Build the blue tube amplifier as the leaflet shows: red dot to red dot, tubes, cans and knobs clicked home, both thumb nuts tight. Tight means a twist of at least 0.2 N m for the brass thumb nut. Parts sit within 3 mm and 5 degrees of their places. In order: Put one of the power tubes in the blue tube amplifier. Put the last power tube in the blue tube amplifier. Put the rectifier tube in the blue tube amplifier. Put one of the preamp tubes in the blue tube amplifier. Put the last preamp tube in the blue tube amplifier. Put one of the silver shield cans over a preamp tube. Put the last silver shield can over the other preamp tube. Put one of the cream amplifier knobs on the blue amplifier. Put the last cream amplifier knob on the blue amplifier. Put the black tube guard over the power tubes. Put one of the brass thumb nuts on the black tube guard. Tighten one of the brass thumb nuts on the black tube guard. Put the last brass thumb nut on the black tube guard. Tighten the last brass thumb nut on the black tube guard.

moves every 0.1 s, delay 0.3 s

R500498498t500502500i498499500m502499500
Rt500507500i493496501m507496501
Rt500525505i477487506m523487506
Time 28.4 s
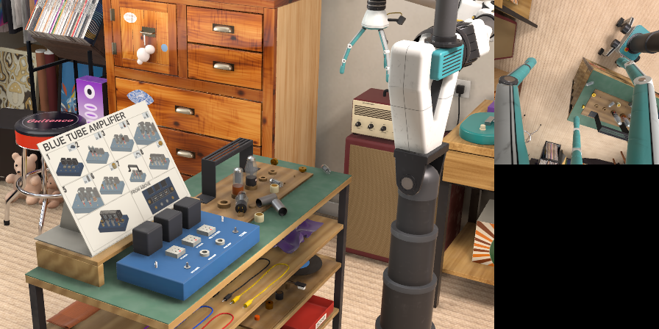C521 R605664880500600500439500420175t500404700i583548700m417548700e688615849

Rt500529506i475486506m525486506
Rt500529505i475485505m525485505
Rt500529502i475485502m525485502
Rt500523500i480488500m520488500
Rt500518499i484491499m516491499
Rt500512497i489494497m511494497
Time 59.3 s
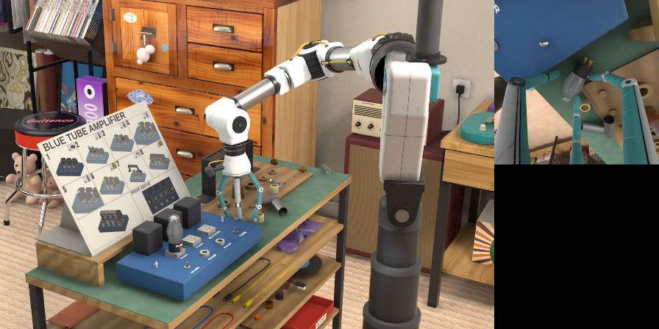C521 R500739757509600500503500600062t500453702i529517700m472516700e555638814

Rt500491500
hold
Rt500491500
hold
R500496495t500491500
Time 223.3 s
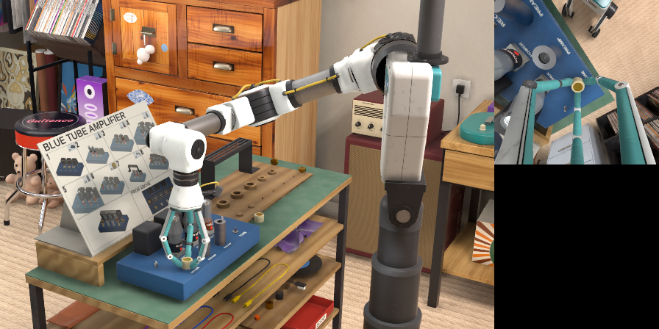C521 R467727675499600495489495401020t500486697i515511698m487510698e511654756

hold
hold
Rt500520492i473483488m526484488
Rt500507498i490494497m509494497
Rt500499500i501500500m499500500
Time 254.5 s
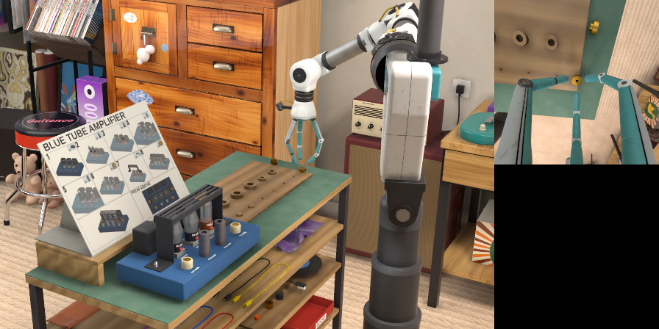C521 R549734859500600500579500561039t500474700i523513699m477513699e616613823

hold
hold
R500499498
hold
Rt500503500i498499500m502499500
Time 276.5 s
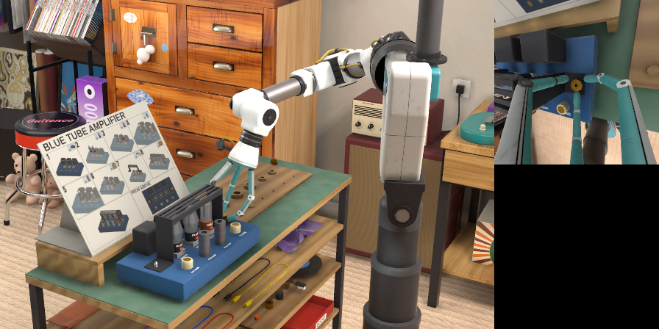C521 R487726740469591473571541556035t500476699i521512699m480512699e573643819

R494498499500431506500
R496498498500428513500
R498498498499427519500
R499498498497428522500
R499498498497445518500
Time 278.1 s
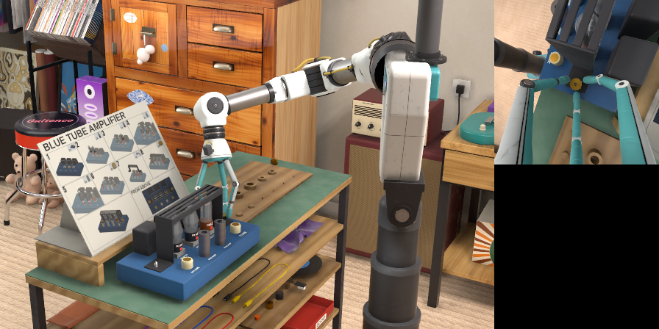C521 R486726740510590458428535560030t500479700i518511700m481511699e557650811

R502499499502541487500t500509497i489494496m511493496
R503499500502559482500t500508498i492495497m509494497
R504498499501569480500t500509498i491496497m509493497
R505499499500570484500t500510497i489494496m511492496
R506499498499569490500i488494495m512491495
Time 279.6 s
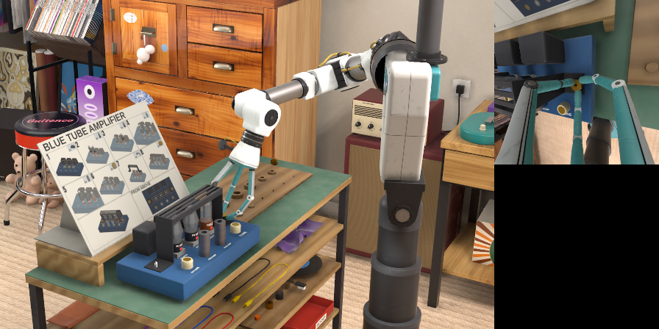C521 R487726740463591479586542529016t500488697i514504698m487511698e575648818

R499500497488539497500i479497493m513484493
R499500498
Ri478499493m512483493
hold
hold
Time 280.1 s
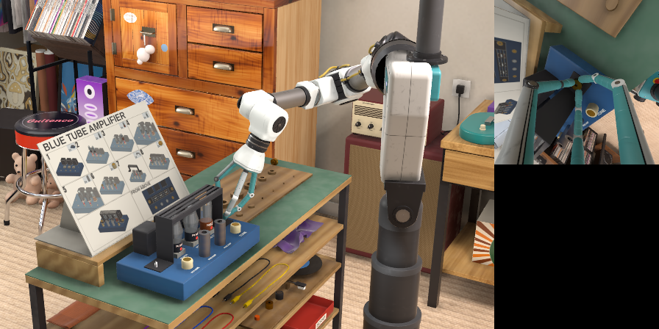C521 R487725740458590492577531444016t500489697i515502698m488512698e574657814

Rt500508497i480497493m514486493
R499500499500499500500t500504498i489500497m506492497
R499501499500497500500t500499500i500500501m499500500
Ri501500500m499500500
R499501499502493500500t500498501i501501500m498501500
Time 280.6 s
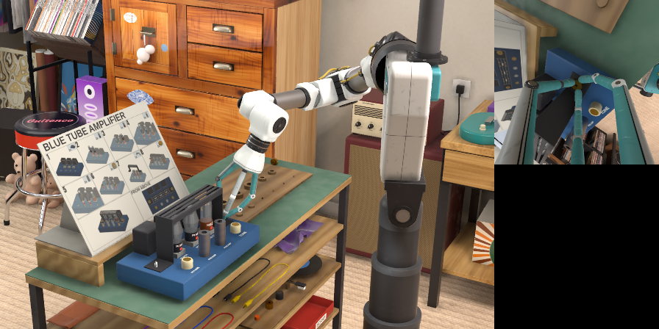C521 R487725740458590493573529438016t500489697i515503698m488512699e574658813

R499501500508475501500t500497501i501501500m498501500
R499501500514454503500t500495501i501502500m497501500
R499501501519438505500t500493501i502502500m498501500
R499500502520430507500
R499499502519429508500t500496500e505474512
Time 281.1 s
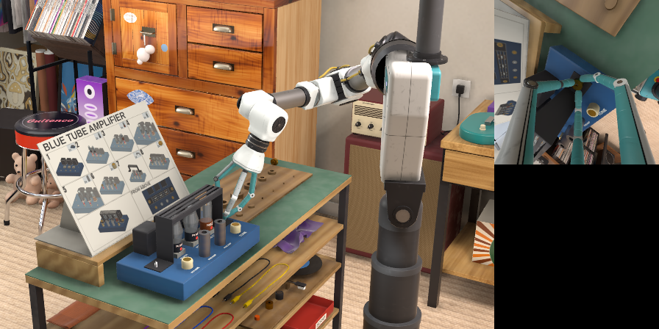C521 R487725740458590491581533451021t500488696i518504698m485513699e574657814

R499499502515430508500t500497500i501502500m498499500
R498499503510434507500t500497501i501504501m497499500e501479508
R497499504505437505500t500497502i500504501m497498501
R495498504501439503500i500503501
R494498503500437501500
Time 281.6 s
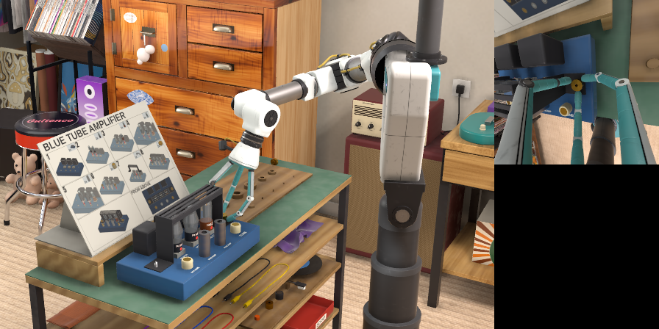C521 R487726740467591475576541550030t500480697i520508698m482513699e575647818

R493498501499435501500m499500500
R494498499500431506500m499501500
R496498498500429513500t500499500
R498498498499427519500i500501500
R499498498498428522500
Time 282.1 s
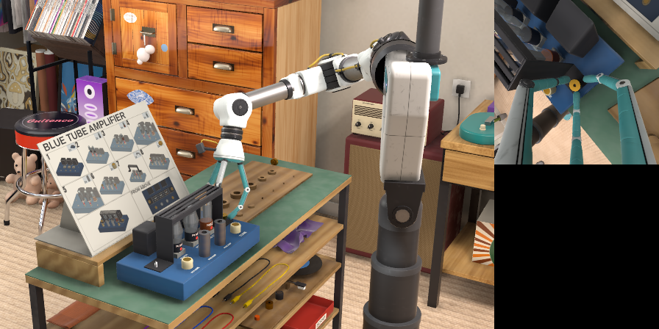C521 R486726740492591459519541589033t500478699i520511699m480511700e569648816

R499498498497444518500
R500499498498466511500
hold
hold
Ri503499501
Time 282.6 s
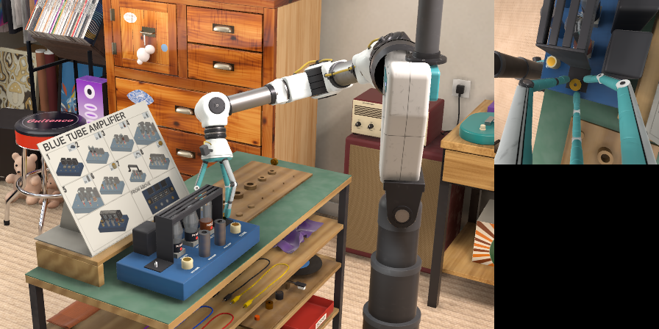C521 R486726740509590458431536563033t500477699i518512699m480512700e558652811

hold
Rt500501500i501498501m501499500
R501499498500501500500t500504500i497496500m504497500
R501499498501502499500i496496500
R501499499501503499500t500504500i496497500m504498500
R501498499501504499500t500504500m500501500
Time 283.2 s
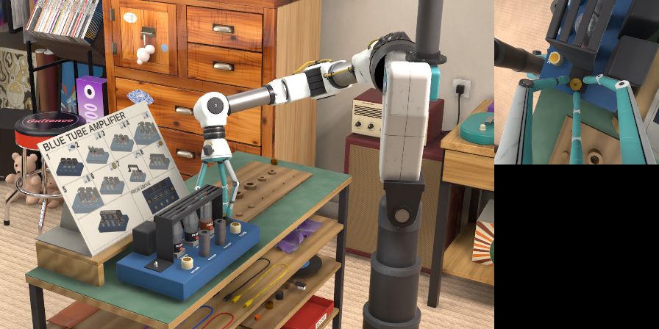C521 R486726740510590459428535560032t500477699i518511700m480512699e558652810

R501498499501520494500t500504500i498499500
R502499499502541487500t500503499i494497498m506496498
R503499500502559482500t500507497i488493495m512493496
R504499500501569480500t500508497i487493495m514491495
R505499499500571484500t500510497i486493495m514490495
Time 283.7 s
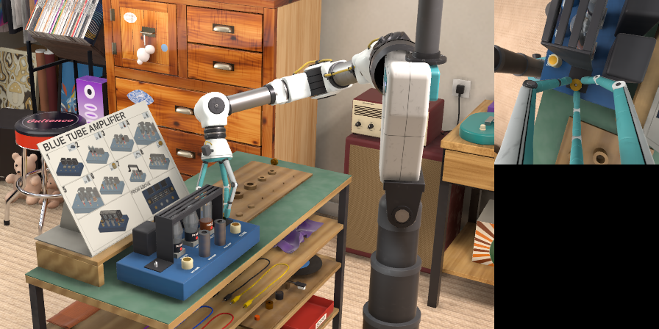C521 R486726740507591458443538573023t500483699i514508700m483511700e559651811

R507499497499571490500t500507498m513491495
R508499495499568496500i486494495m514490495
R508499494499565499500t500507498i485494494m515489494
R507499492499563500500t500509497i484493493m516488493e523502505
R505499492496564497500t500510497i482492493m517487493e517514499
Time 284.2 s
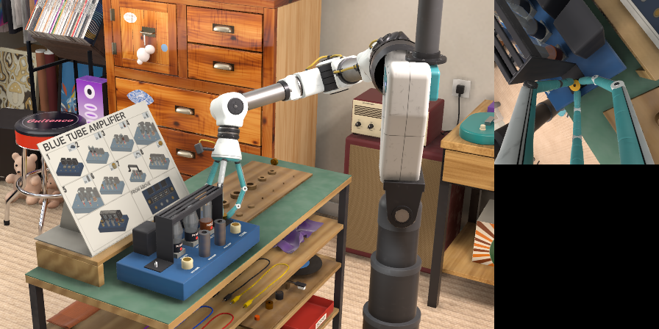C521 R487726740485591462532541585017t500487697i512505699m486511699e570648817

R503499492491567495500t500511496i481491492m518486492
R502499493486570493500i480492492
R501499494482572492500
R500499494479573492500m515484493
R499499494478572493500
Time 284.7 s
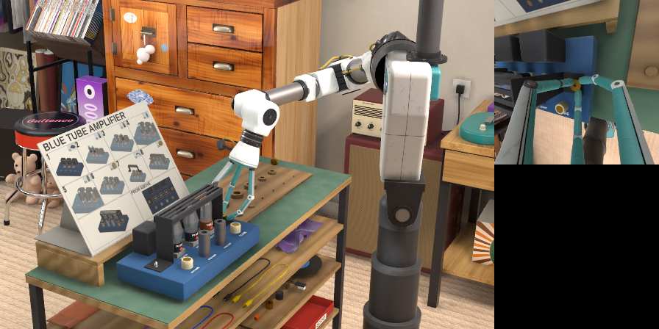C521 R487726740463591480587542525016t500487697i513504698m488512699e576651817

R498499495483556495500
Rt500510497i479494493m513483493
R497499498495515499500
Ri478495493m511482493
R497500499499502500500
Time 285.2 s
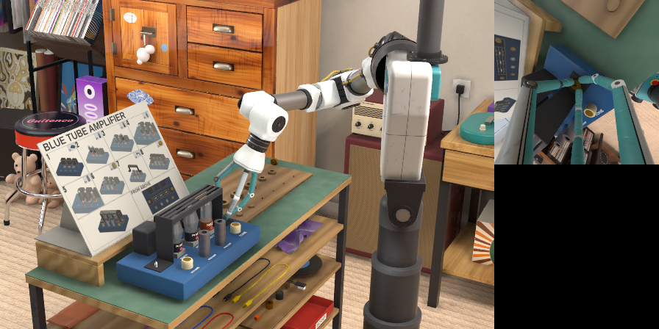C521 R488726740459591492576530442016t500487697i514503698m490512699e576661812

Ri478495493m510481493
hold
Rt500509497i482495494m510484494
R497500499500499501500t500504499i492498498m504493498
R497500499500498501500t500499500i501500500m500501500
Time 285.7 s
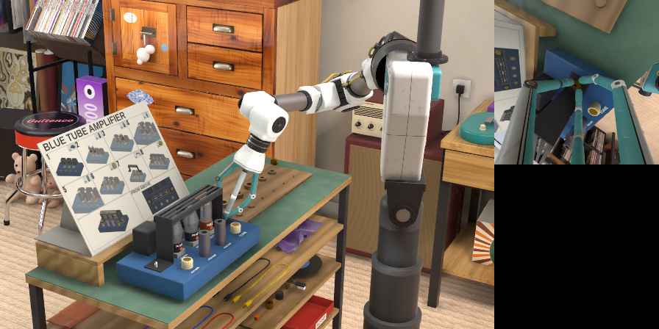C521 R488726740459591493573528438016t500487697i513504698m489512699e576661812

R497500499501497500500i501500500m499500500
R498501499501495500500t500497500i501500500m498500500
R498501499507479501500t500496501i500501500m497500500
R499501500513458503500t500494501i501501500m496501500
R499500501518441505500t500494501i501501500
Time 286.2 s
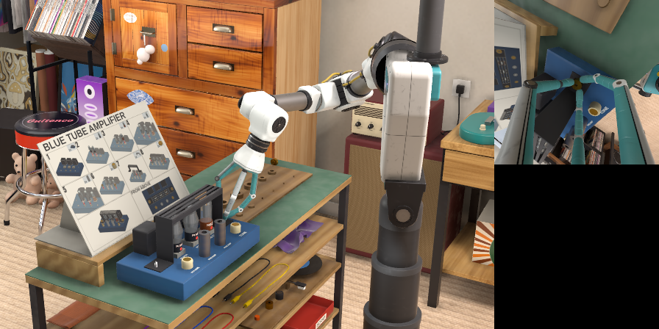C521 R487725739458591492575529440020t500487697i517505698m488514699e576661812

R499500502520431507500
R499499503519429509500t500501500
R499499503516428509500
R498499503511431508500t500500501i501502500m498499500e500477509
R496499504506434505500t500497501i501503500m497498500
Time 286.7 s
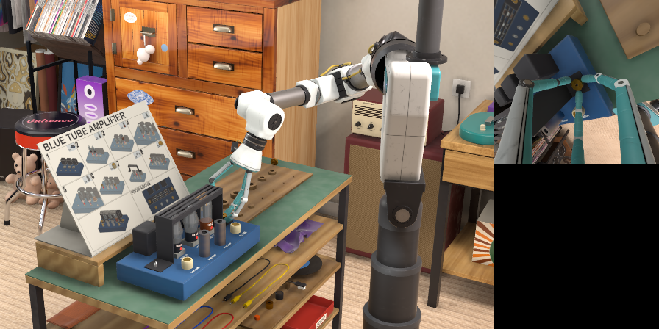C521 R487726740462591483591540512028t500480698i518507699m484515699e576654816

R495499504502436503500m497499500
R494499503500435501500m497500500
R493498501499432502500
R494498499500429507500m498501501
R495497498500427514500m499501501
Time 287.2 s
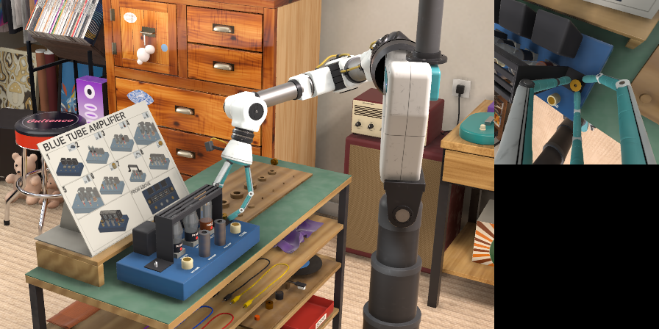C521 R487726740482591464542541581030t500479698i519510699m482512699e572649817

R498498498499426519500t500499501i501501501m500500501
R499498498497429521500t500498501
R500498498497447517500m500499500
R500498498498468510500i500501500
hold
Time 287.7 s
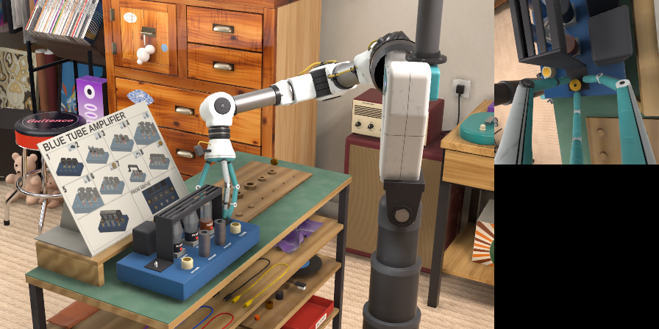C521 R486726740507591458451539577033t500478699i520511699m480513700e561653811

R501499498500495502500
hold
Ri503499500
Rt500502500i500498500m502499500
R500499498501501500500t500505500i498497500m504497500
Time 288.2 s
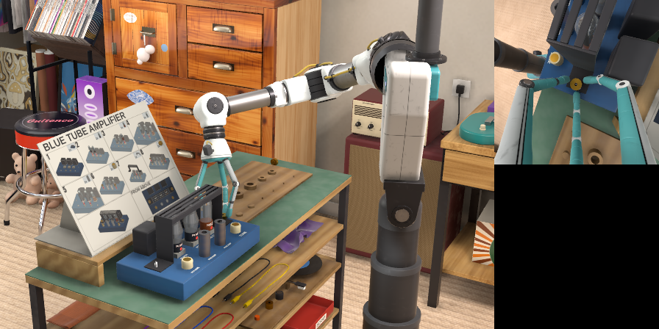C521 R486726740510590459428535560032t500477699i518512699m480512700e558654810

R500499498501502499500m504497500
R501499499501503499500t500505500i497497501m504497500
R501499499500505498500t500499500i497498501m500500499
R502499499501522493500t500504499i496498499m506497498
R502499499502543487500t500509497i490494496m513493496
R503499499502561482500t500512496i487493494m516491495
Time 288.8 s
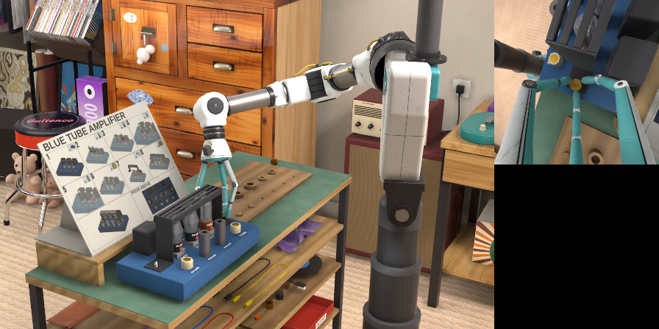C521 R486726740510591459430535562025t500481700i515509700m482510700e559654810

R504498499501569480500
R506499499500571485500t500507498i488495495m513490495
R507499497499570491500t500506498i488495495m513490494
R508499495499568496500t500507498i487494495m514489494
R508499493499566499500t500509497i486494495m515489493e531493511
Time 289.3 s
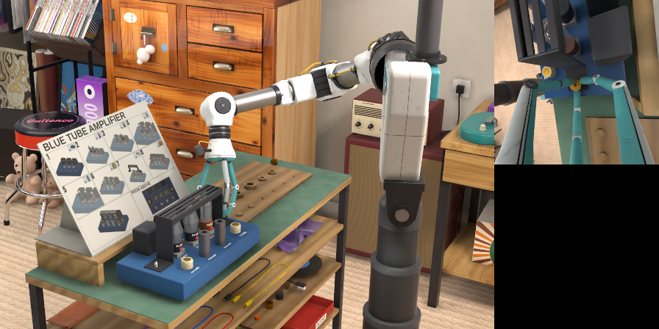C521 R486726740500591458489542590017t500488697i513506698m486510699e566652813

R507499492498565499500t500510497i485494494m516488493e526509503
R505499492495567496500t500511496i483493493m517487492e517518497
R503499493490570494500m516485493e510523492
R501499494485573492500m515485493
R501499494481574492500
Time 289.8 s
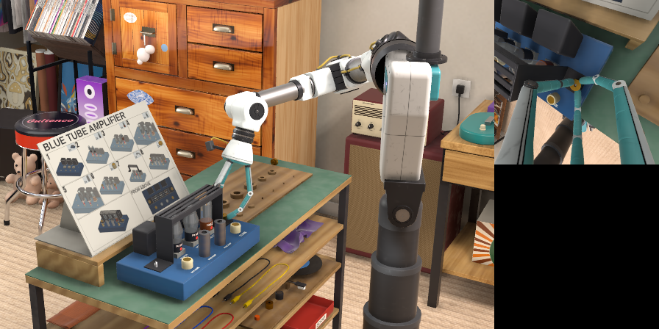C521 R487726740470591471566542562016t500488697i513506698m487511699e577652817

R500499495479574492500
R499499495479569494500
R499499496485550496500t500510497i482494495m514483493
R498500497491528498500
R498500498
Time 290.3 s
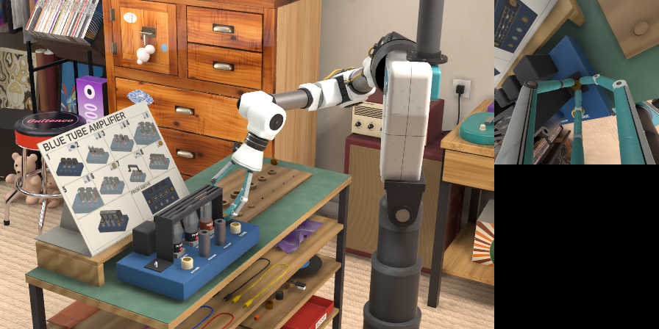C521 R487726740459590488588536470016t500488697i514505697m488511699e578662812

R498500499i480495494m512482493
hold
Rm512481493
Rt500507498i486497496m509489495
R498500499500499500500t500502499i496499499m503496498
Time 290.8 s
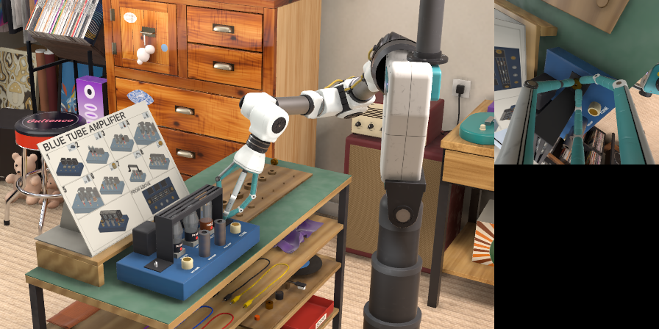C521 R488726740458591493573529439016t500488697i514505697m489511699e578666810

R498501499500498500500t500499500i501500500m500501500
R498501499501497500500t500498500m499501500
R498501499502492500500t500497500i501501500m498500500
R499501500508473502500t500496501i501501500m497500500
R499500501515452503500t500495501i502501500m497501500
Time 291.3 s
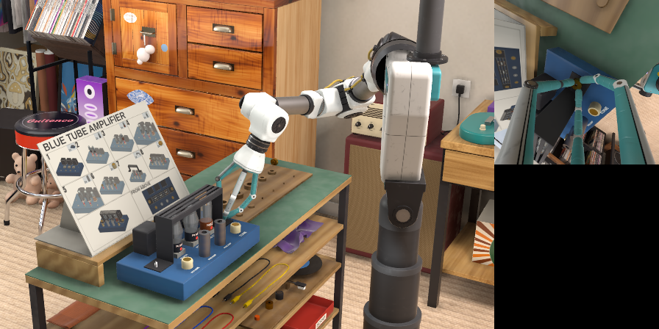C521 R487726739458590492574529439018t500488696i516506698m488513699e578665810

R499500502520437506500t500495501i501500500
R499499502521430507500
R499499502518428508500i500501500m497501500
R499499503514429508500t500498501i501502501m496499500
R497499504509431507500t500497501i501503501e498477510
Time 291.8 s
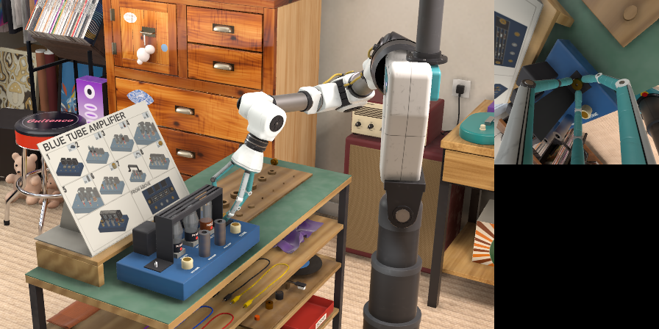C521 R487726739460591486592538488026t500482697i519508698m485514699e577658814

R496499504504434505500t500497501m498498500
R494499504501434503500t500498501
R493498502499433501500m499501501
R493498500499430503500
R495498499500428510500m499502501
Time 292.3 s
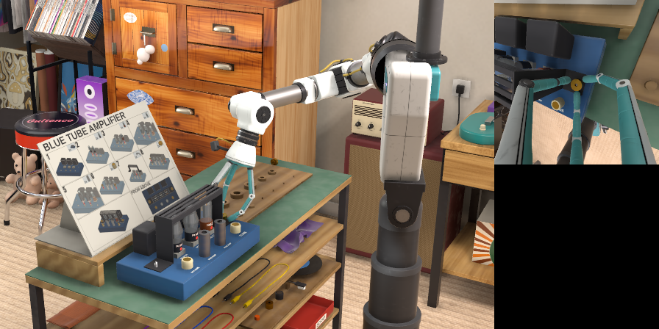C521 R487726740472591470564541565031t500479698i519510699m481512699e576652816

R497498498500427517500
R499498498498426521500
R499498498498434520500t500499501i501501501m500499500
R499498498498455514500
Rt500499500
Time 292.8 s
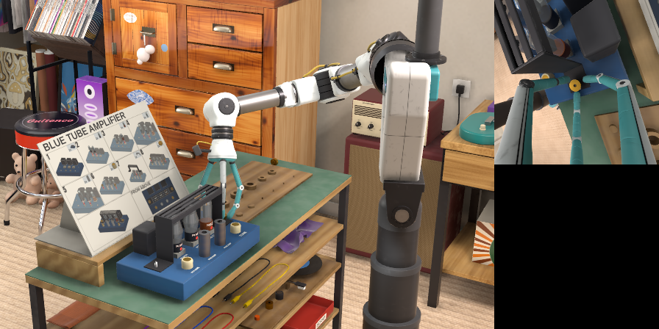C521 R486726740501591458481542589033t500478699i520510699m480512700e564655811

hold
Rm500501500
hold
Ri503499500
Rt500504500i498497500m504498500
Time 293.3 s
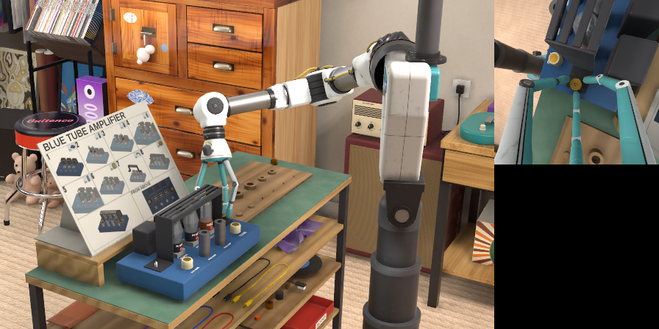C521 R486726740510590459428535560032t500477699i518512699m480511700e559656809

R501499498500501500500i497497500m505497500
R501499498501502499500t500505500
R501499499501503499500t500505500i496498500m500500499
R501499499501511497500t500501500i500499500m502499499
R502499499502531491500t500504498i495497498m508495497
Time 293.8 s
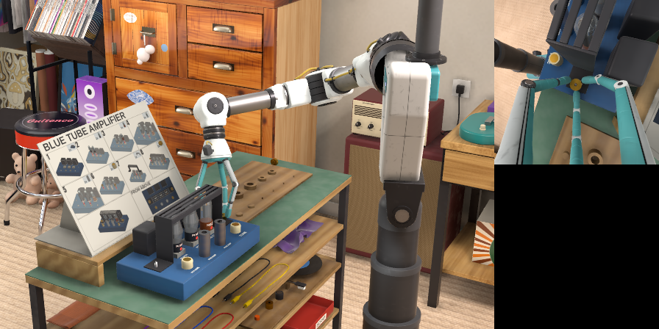C521 R486726740510590459429535560027t500480699i516509699m482510700e559656809

R503499500502551484500t500508497i490494496m514492496
R504499499502565480500t500509497i488494496
R505499498500570482500t500508498i486494495m514491495
R506499497499570488500t500506498i487495495
R508499496499569494500t500506498i485494495m515489494
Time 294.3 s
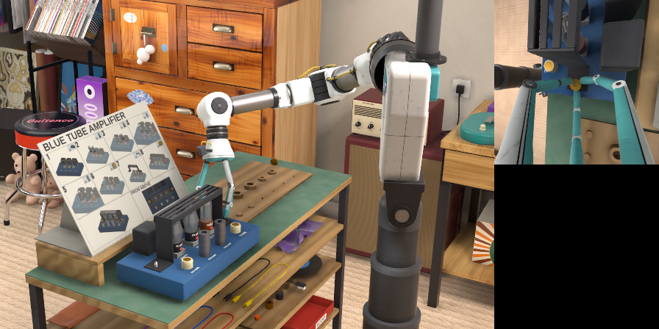C521 R486726740504591458468541585018t500486697i514506699m486510699e563656811

R508499495499567498500t500508497i483494494m517488493
R507499493499565499500t500510497i481493493m519487492e530500507
R506499493497566498500e522511500
R504499493493569495500t500509497m518486492e514520494
R503499493488572493500i480494493
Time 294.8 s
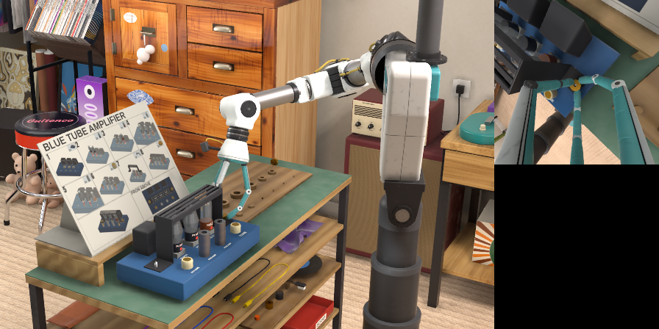C521 R487726740475591467553541574016t500488697i513504698m487510699e576652816

R501499494483573492500
R500499494480574492500
R500499495478574493500i479496493m516483492
R499499496481562494500
R499499497487541497500i478498493m514482492
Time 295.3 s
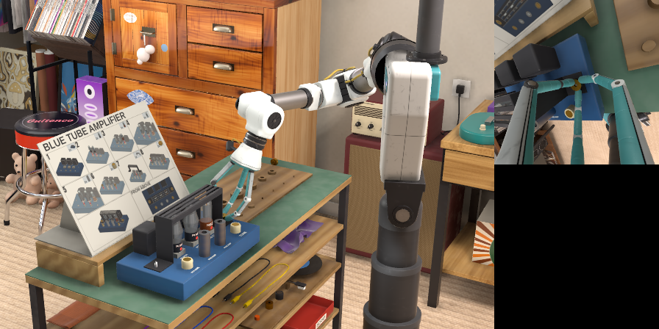C521 R487726740460591485592539492015t500489697i514502698m489512699e579661813

hold
Ri478500493m514481492
hold
hold
hold
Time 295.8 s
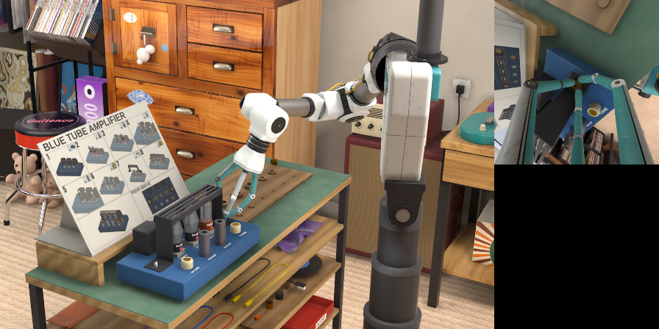C521 R488726740458591493573529439015t500489696i514502698m488511699e579668808

R498500498500499500500t500504499i489499498m507490497
R498500499500498500500t500499500i500500501m501500500
R498500499500497500500i501500500m499500500
R498501499502493500500t500498500i501501500m498501500
R499501500508475501500t500497500i500501499
R499501500514454503500t500496501i500501500m497501500
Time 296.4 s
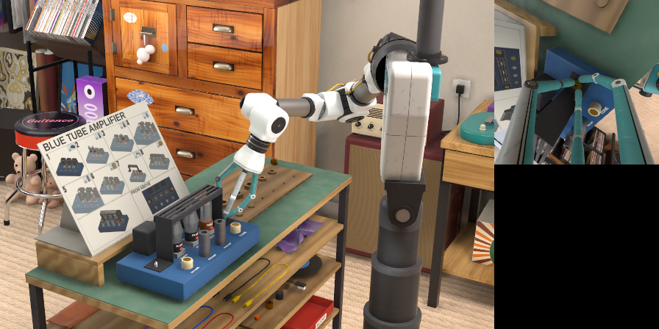C521 R487726740458590493574529439018t500489696i517503698m488513700e579668808

R499500501519438505500t500494501i501502500m497501500
R499500502520430507500
R499499502518428509500t500496500i501501499
R499499503515428509500t500501500i500500499
R498498504510431507500t500500501i500501500m498500499e498476511
